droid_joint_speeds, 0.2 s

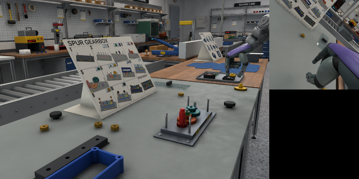R joints 30 106 190 28 -82 -48, 707 -266 952, 0 1 -100, 94 34 0, 13, tips 15 25 122, 15 70 123, 6 36 87, -9 31 79, -18 32 70. Torso joints 467. Base. Camera 218 649 1137, 77 -59 -25, -61 -79 -2

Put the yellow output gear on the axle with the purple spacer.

[0.26, -0.10, 0.153, 0.11, -0.03, -0.27, 0.86, 0.000, 0.000, 0.000, 0.000, 0.000, 0.000, 0.000, 0.000, 0.000, 0.000, 0.000, 0.000, 0.000, 0.000, 0.000, 0.000, 0.000, 0.000, 0.00]
